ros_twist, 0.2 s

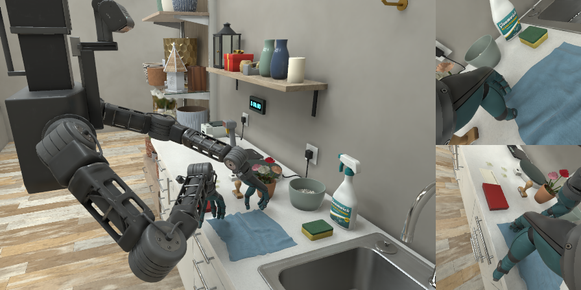R 438 -115 957, -14 -13 -98, 75 63 -20, 96, tips 15 -12 123, 21 106 124, 4 106 125, -13 107 122. L 649 -78 947, -13 1 -99, -98 13 13, 42, tips 15 -19 124, 21 -75 125, 4 -75 125, -13 -76 122. Base. Camera 134 -1006 1571, 34 88 -33, 93 -36 0

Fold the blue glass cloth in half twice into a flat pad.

right_twist: {linear: {x: -0.017, y: 0.029, z: -0.047}, angular: {x: 0.04, y: 0.02, z: 0.04}}
right_gripper: {position: 0.096}
right_thumb: {thumb_x: 0.000, thumb_y: 0.000, thumb_z: 0.000}
right_index: {index_x: 0.000, index_y: 0.000, index_z: 0.000}
right_middle: {middle_x: 0.000, middle_y: 0.000, middle_z: 0.000}
right_ring: {ring_x: 0.000, ring_y: 0.000, ring_z: 0.000}
left_twist: {linear: {x: 0.002, y: 0.001, z: -0.047}, angular: {x: 0.01, y: -0.03, z: 0.00}}
left_gripper: {position: 0.042}
left_thumb: {thumb_x: 0.000, thumb_y: 0.000, thumb_z: 0.000}
left_index: {index_x: 0.000, index_y: 0.000, index_z: 0.000}
left_middle: {middle_x: 0.000, middle_y: 0.000, middle_z: 0.000}
left_ring: {ring_x: 0.000, ring_y: 0.000, ring_z: 0.000}
cmd_vel: {linear: {x: 0.000, y: 0.000}, angular: {z: 0.00}}
